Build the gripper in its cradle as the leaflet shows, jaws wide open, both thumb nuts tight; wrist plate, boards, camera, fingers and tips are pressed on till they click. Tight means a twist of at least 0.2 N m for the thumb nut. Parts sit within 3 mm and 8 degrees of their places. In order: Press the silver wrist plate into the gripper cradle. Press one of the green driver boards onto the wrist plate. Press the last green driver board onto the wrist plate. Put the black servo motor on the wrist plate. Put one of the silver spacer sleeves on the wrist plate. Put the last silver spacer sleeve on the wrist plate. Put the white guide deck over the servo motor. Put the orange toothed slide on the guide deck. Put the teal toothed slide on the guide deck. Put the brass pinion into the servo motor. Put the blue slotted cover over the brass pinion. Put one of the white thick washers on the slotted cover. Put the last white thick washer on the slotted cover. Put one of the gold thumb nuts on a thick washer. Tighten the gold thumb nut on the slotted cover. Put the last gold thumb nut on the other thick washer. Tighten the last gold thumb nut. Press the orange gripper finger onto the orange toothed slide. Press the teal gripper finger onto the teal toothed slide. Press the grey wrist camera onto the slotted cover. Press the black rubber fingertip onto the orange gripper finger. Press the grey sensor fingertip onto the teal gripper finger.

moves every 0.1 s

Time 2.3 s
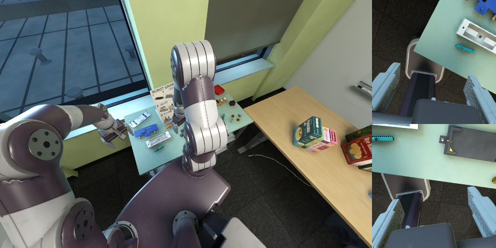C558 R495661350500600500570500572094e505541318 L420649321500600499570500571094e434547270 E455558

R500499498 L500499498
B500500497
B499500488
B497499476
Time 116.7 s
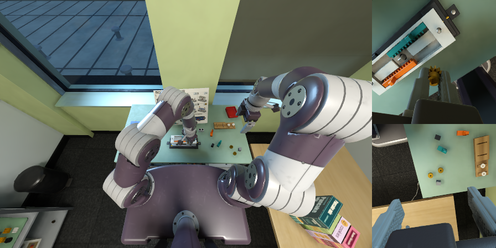C558 R570633339500600500500500600094e554537284 L505698343500600500570500428017e492575321 E500558

L472503529500472501500
L477509524501479500500
L485512514501487500500
L492511506501493500500
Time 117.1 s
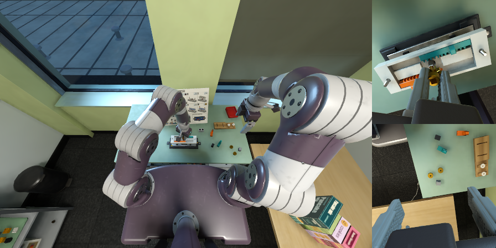C558 R570633339500600500500500600094e554537283 L498702351500600500586500449017e485579327 E500558

L497507502
hold
hold
L499499499
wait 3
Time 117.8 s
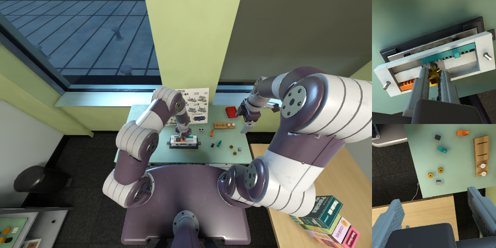C558 R570633339500600500500500600094e554537283 L497703352500600500587500450017e485581328 E500558

L499501499
L499504498499500500500
L500504499
L500502500
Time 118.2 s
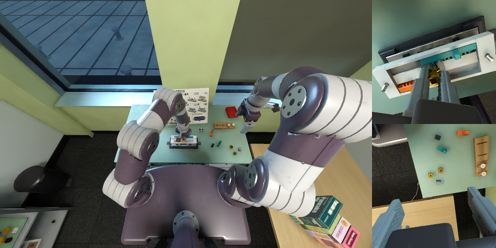C558 R570633339500600500500500600094e554537283 L497705352500600499587500450017e485582328 E500558

L500501500
L499502500
L499504499
L499505499501501500500
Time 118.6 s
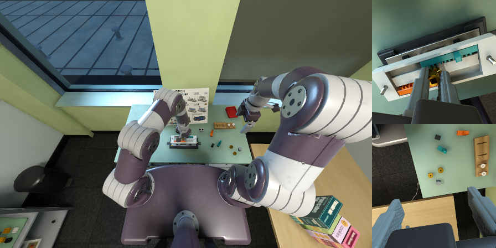C558 R570633339500600500500500600094e554537283 L497706352500600499587500450017e485584329 E500558

L500504499
hold
hold
hold
L499503499
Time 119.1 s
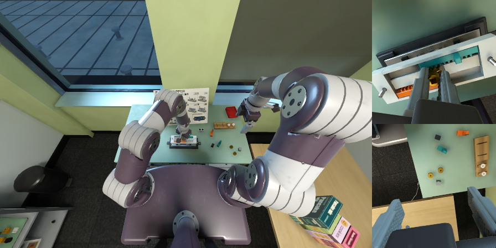C558 R570633339500600500500500600094e554537283 L497707352499600500586500450017e486585329 E500558

L500506500
L500505500
hold
hold
L500501499500500500513
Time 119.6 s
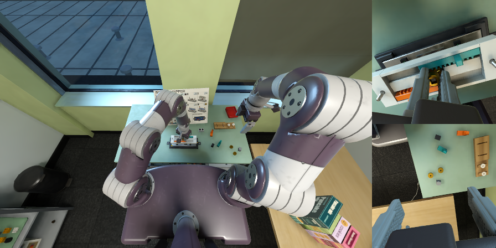C558 R570633339500600500500500600094e554537284 L497709352499600500586500449017e486586330 E500558

hold
hold
hold
L499495499
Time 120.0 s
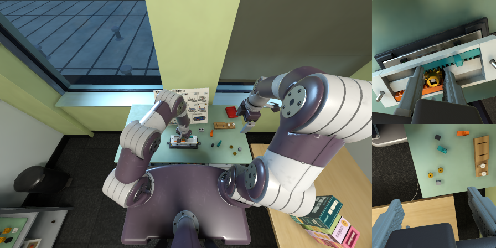C558 R570633339500600500500500600094e554537284 L497709352499600500586500450030e486586330 E500558

L500487499
L492482502500497500500
L478482508500491500500
L463487513500484500500
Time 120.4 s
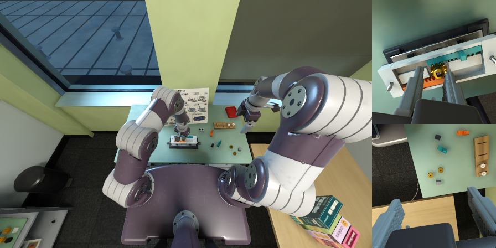C558 R570633339500600500500500600094e554537284 L493703354499600500589500454030e482581329 E500558

L453493517500478500500
L449498518500473500500
L449499519500470500500
L451500518500469501540
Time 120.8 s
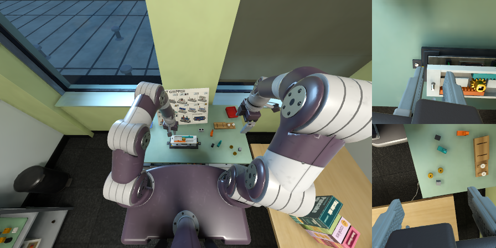C558 R570633339500600500500500600094e554537283 L474701361500600499599500490030e468580333 E500558

L452501518500467501540
L453502517500466501540
L453502517501465501534
L454502517501466501500
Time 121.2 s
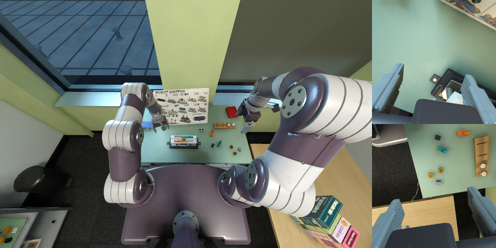C558 R570633339500600500500500600094e554537283 L454702369500600499593500537094e454583336 E500558

L453503517500466501500
L454503517500466501500
L453504518501465501500
L452504518501466501500
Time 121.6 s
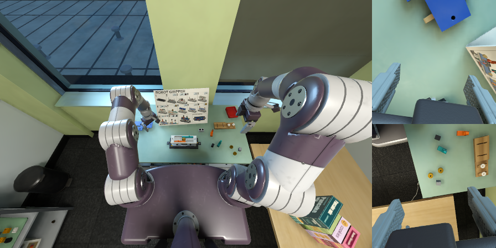C558 R570633339500600500500500600094e554537283 L435704376500600499563501577094e442589338 E500558

L452505518501468500500
L452506518501470501500
L452507518501473501500
L456508516501477501500
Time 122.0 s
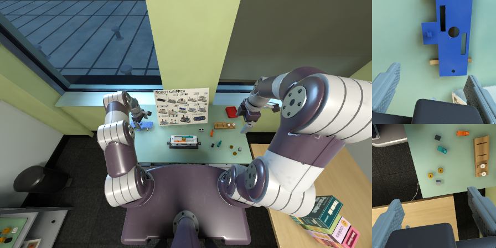C558 R570633339500600500500500600094e554537283 L415707384500600499525501597094e430599339 E500558

L463509514501482501500
L473510510501488501500
L485511505501494501500
L495509502500497500500
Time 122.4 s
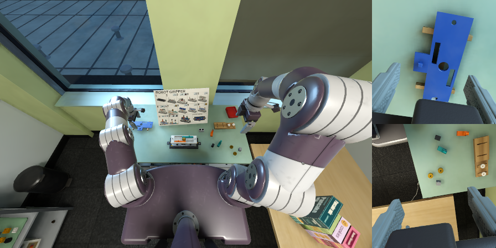C558 R570633339500600500500500600094e555537283 L403711388500600499506501600094e424610338 E500558

L499504500
L500500499501500501500
hold
L501499499
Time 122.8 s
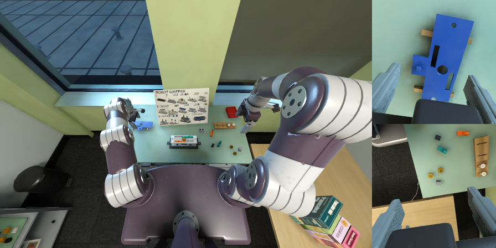C558 R570633339500600500500500600094e554537283 L403712389500600499505501600094e424612338 E500558

L501499500500500500500
hold
L500499499
L503502500
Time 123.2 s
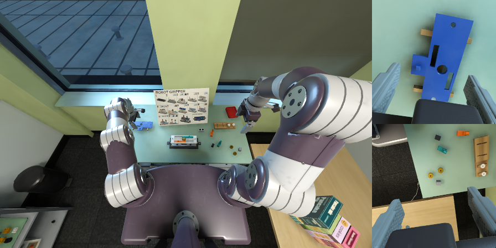C558 R570633339500600500500500600094e554537283 L403712389500600499505501600094e424612338 E500558

L508508501
L510518502
L507526502
L504528500
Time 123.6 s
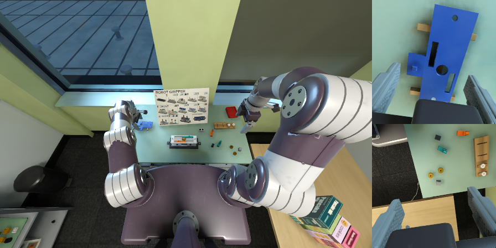C558 R570633339500600500500500600094e554537283 L406719390500600499505501600094e426620339 E500558

L501522499
L500512499
L500504499
hold
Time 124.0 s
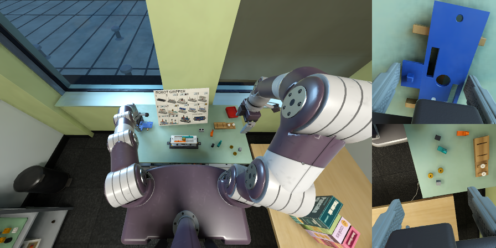C558 R570633339500600500500500600094e554537283 L406726390500600499505501600094e426628337 E500558

hold
L501499499500500500460
L501499499500500500460
L500499499500500500460
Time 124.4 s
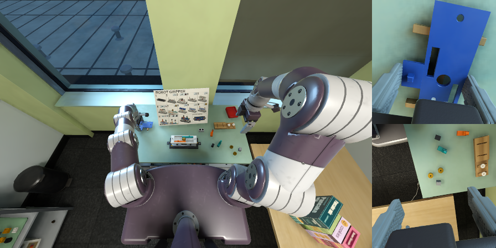C558 R570633339500600500500500600094e554537283 L406726390500600499505501600087e426628337 E500558

L500499499500500500490
L500499499500500500490
L501499499501500500490
hold
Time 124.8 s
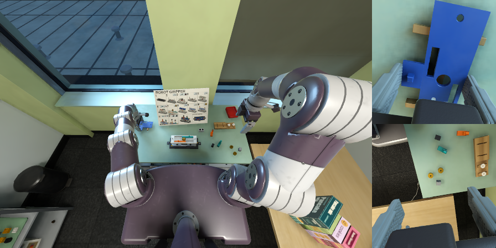C558 R570633339500600500500500600094e554537283 L406726390500600500505500600088e426628337 E500558

hold
hold
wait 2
L501490499
L502480498
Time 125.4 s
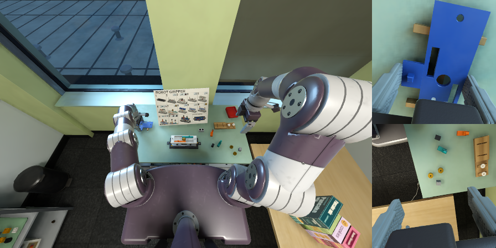C558 R570633339500600500500500600094e554537283 L406725390500600500505500600088e426626338 E500558

L505466497
L512456493
L524450489499499500500
L537452483
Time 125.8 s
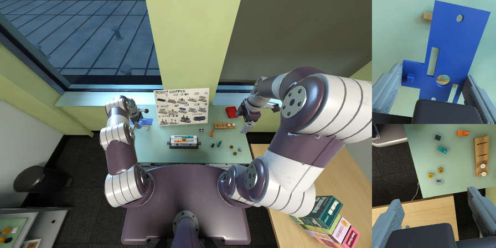C558 R570633339500600500500500600094e555537283 L411709388499600500504500600088e429604339 E500558

L547459478
L553468475
L556477473
L558484472499499499500
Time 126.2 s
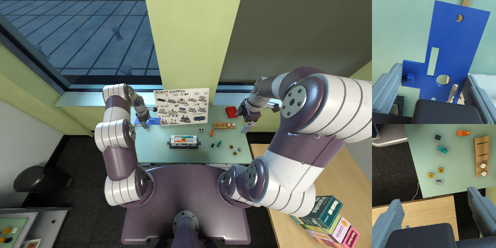C558 R570633339500600500500500600094e554537283 L432696378499600500504500600088e440583336 E500558

L558489472
L559493472
L559497472
L560501471500499499500
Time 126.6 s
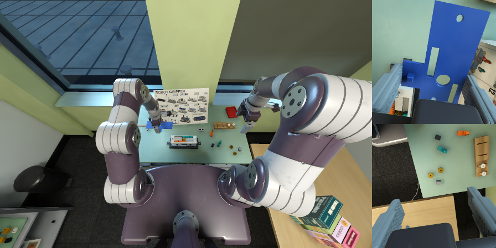C558 R570633339500600500500500600094e554537283 L456693367499600500503500600088e456575332 E500558

L560503472
L560506472
L557508473
L553510474
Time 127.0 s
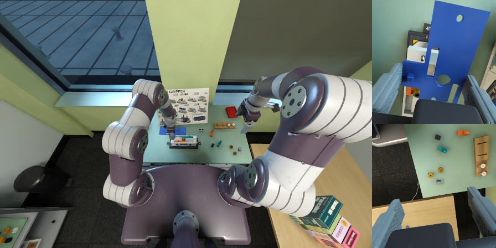C558 R570633339500600500500500600094e554537283 L481696356499600500501500600088e473574328 E500558

L546511478
L536512482
L523512488
L511511494
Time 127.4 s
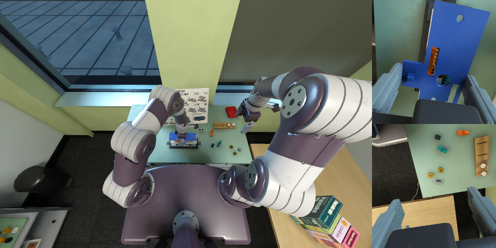C558 R570633339500600500500500600094e554537283 L496701348499600500502500600088e484578326 E500558

L504507498
L500502499500499500500
hold
L500498499500500500500
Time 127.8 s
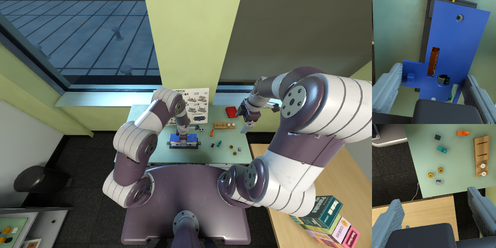C558 R570633339500600500500500600094e554537283 L497703348499600500501500600088e485580326 E500558

hold
hold
hold
L499502500
L499504500
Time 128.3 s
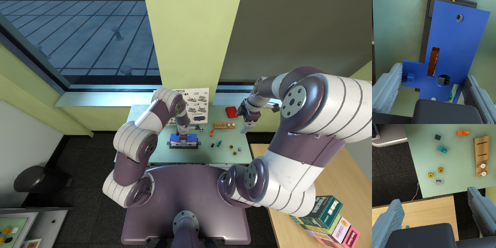C558 R570633339500600500500500600094e554537283 L497703348499600499501501600088e485581326 E500558

L498503500
L498501499
L498501499
L498502498
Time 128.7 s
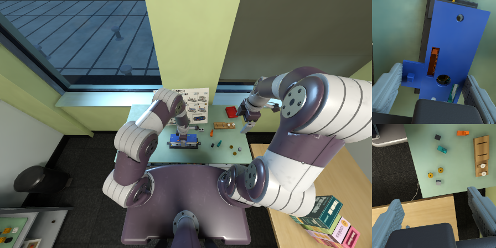C558 R570633339500600500500500600094e554537283 L497705348499600499501501600088e485582326 E500558

L499504499
L499506499
hold
hold
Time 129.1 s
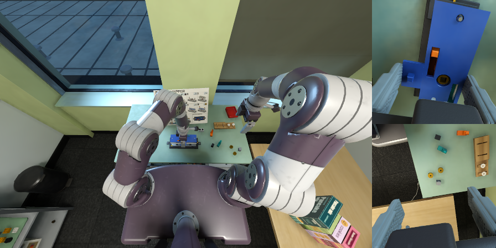C558 R570633339500600500500500600094e554537283 L496707348499600499501501600088e485584327 E500558

L499499499
hold
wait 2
L499503499
L499507499
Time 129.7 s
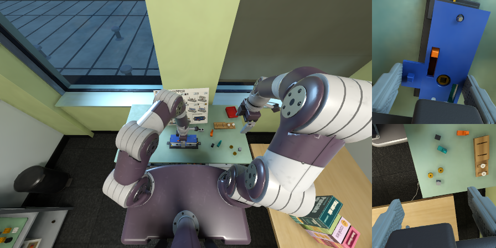C558 R570633339500600500500500600094e554537283 L497708348500600499501501600088e486584327 E500558

L499506499
hold
hold
L499505499499501500500
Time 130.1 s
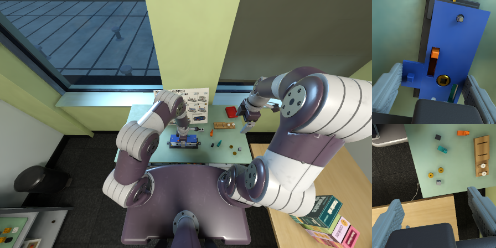C558 R570633339500600500500500600094e554537284 L497708349499600501501500600088e486585328 E500558

hold
hold
L500503499
L500502499
L500501500
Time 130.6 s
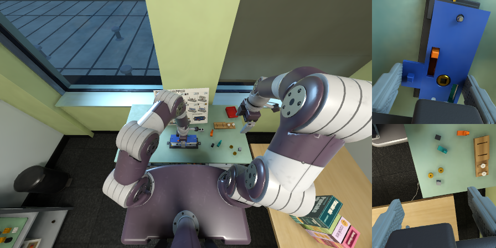C558 R570633339500600500500500600094e554537284 L497708348499600500501500600088e486584328 E500558

hold
hold
hold
hold
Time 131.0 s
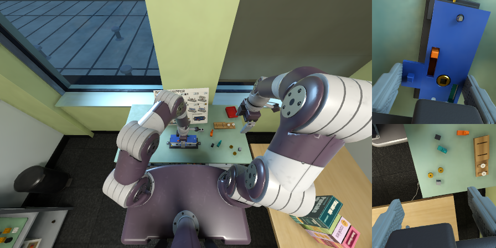C558 R570633339500600500500500600094e554537284 L496708348498600500502501600088e486585327 E500558

L499500500
hold
L498500500500500499500
L498500499
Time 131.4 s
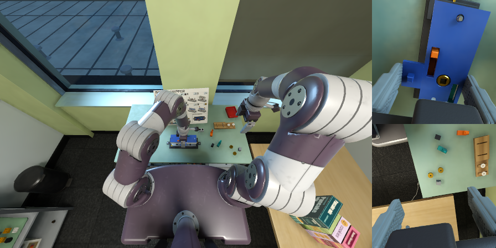C558 R570633339500600500500500600094e554537284 L496708348498600499501501600088e486585328 E500558

hold
hold
L498500498
L499501498
L500501498
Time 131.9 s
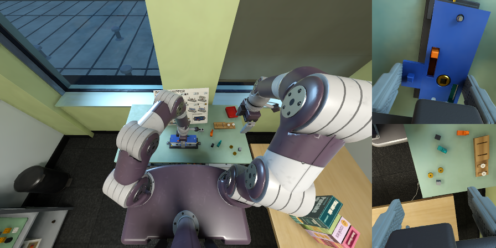C558 R570633339500600500500500600094e554537284 L496708348498600500501500600088e486585327 E500558

L500500498500501499500
hold
L500500498
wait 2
L501500499
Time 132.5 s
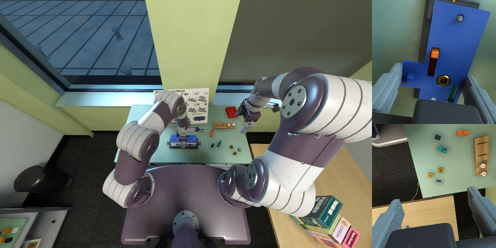C558 R570633339500600500500500600094e554537283 L497708348498600500502500600088e486585327 E500558

L501500500
L499500501
hold
hold
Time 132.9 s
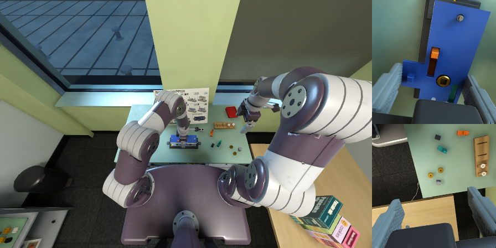C558 R570633339500600500500500600094e554537284 L497708348499600499502501600088e486585328 E500558

L499498501
hold
hold
L499501500
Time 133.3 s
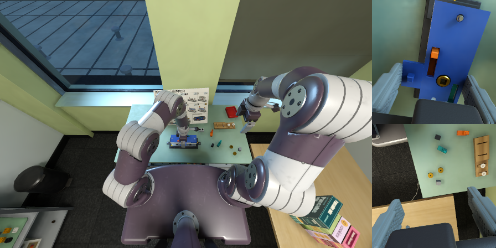C558 R570633339500600500500500600094e554537284 L497708348499600499502501600088e486585328 E500558

L500502499501500500500
L500502499
hold
hold
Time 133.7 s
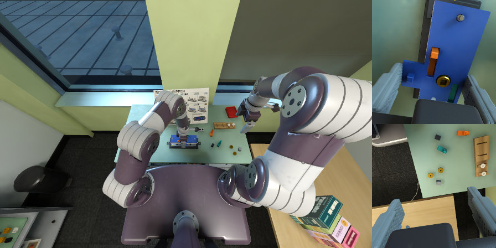C558 R570633339500600500500500600094e554537284 L497709348499600500501500600088e486586328 E500558

L499501499500500500510
hold
hold
hold
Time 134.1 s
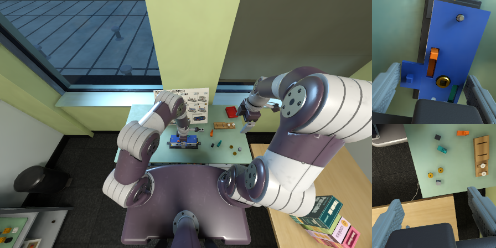C558 R570634339500600500500500600094e554537283 L497709348499600500501500600094e486586328 E500558

R499500499500500500460 L499498499
R500505503500500500460 L499490499
R502512508500500500460 L498481498500502500500
R505522516500501500480 L491473495500510500500
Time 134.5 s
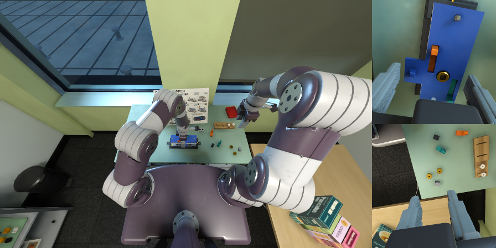C558 R571637342499600500500500600033e555538287 L496704348499600500504500600094e485583327 E500558

R508531523500502500500e506507519 L482469490500519500500e488468494
R510540529500503500500 L475467487500529500500
R511545532500504500500 L472467485499535501500
R511548534501504499500 L471469485499539501500
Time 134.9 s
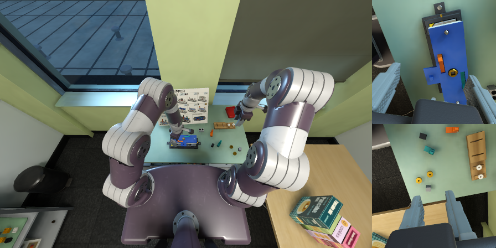C558 R575655354499600498505502600033e560547304 L486690343500600500546500589094e479568323 E500558

R512548535502504499500 L471470484499541501500
R512548535502505499500 L472472484499542501500
R512548534502505499500 L473473485499542501500
R511548534501505499500 L474474486499543501500
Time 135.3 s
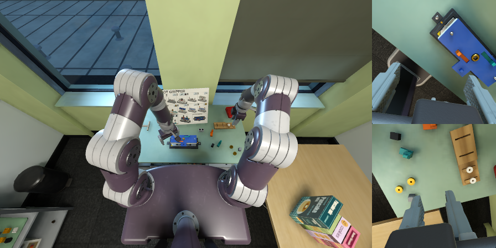C558 R580676369499600499511501599033e566565322 L475679337500600500589500546094e469556315 E500558

R511548534501505500500 L474474486499544501500
R512549534502505500500 L473474485499544501500
R512549533502505499500 L473474485499544500500
R511548532502504499500 L473474485499544500500
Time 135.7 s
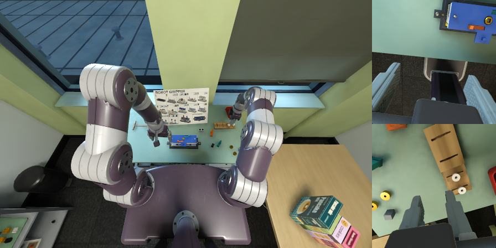C558 R585697383499600498518502598033e571588334 L464668331501600500599499484094e461547306 E500558

R510545530502503499500 L473474485499543501500
R508539524502502499500e504553513 L472473485500542501500
R506532518502502499500e502542510 L471472485500541501500
R503523511e501532504 L470472484499539501500
